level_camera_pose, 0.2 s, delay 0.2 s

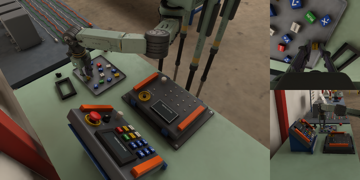R -278 684 668, 0 100 0, -47 0 -88, 28. Base. Camera 716, -3 77 63, 100 3 0
R430671417500600500453500412028 B500500500

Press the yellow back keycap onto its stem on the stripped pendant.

R430673417500600500453500412028
